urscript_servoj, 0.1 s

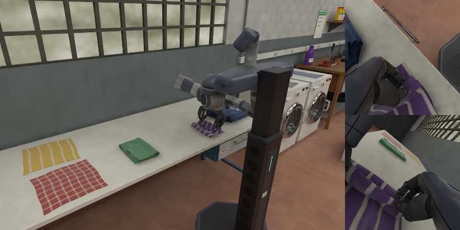R joints 50 39 -57 67 93 -84 -86, 492 -154 856, 4 42 -91, 10 90 42, 0, tips 20 44 122, 26 57 126, 4 55 125, -12 50 122, -27 52 109. L joints -15 89 -115 79 94 -53 -3, 322 -137 858, 4 41 -91, 10 90 42, 0, tips 15 -43 123, 18 -58 126, 3 -55 126, -13 -50 122, -27 -51 110. Torso joints 599. Base. Camera -674 1062 1611, 72 -57 -40, -62 -79 0
servoj([0.8645, 0.6802, -0.9972, 1.1654, 1.6280, -1.4638, -1.5077]) # right
rq_move(255) # right
set_thumb([0.020, 0.044, 0.122]) # right
set_index([0.026, 0.057, 0.126]) # right
set_middle([0.004, 0.055, 0.125]) # right
set_ring([-0.012, 0.050, 0.122]) # right
set_little([-0.027, 0.052, 0.109]) # right
servoj([-0.2606, 1.5470, -2.0060, 1.3845, 1.6432, -0.9211, -0.0501]) # left
rq_move(255) # left
set_thumb([0.015, -0.043, 0.123]) # left
set_index([0.018, -0.058, 0.126]) # left
set_middle([0.003, -0.055, 0.126]) # left
set_ring([-0.013, -0.050, 0.122]) # left
set_little([-0.027, -0.051, 0.110]) # left
set_torso([0.599])
set_base([0.000, 0.000, 0.0000])

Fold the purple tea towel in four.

servoj([0.8670, 0.6817, -0.9896, 1.1374, 1.6376, -1.4771, -1.5321]) # right
set_thumb([0.019, 0.071, 0.107]) # right
set_index([0.019, 0.037, 0.117]) # right
set_middle([0.005, 0.046, 0.120]) # right
servoj([-0.2824, 1.5360, -2.0074, 1.3613, 1.6361, -0.9223, -0.0459]) # left
set_thumb([0.019, -0.073, 0.107]) # left
set_index([0.020, -0.037, 0.117]) # left
set_middle([0.004, -0.046, 0.121]) # left
set_ring([-0.012, -0.050, 0.122]) # left
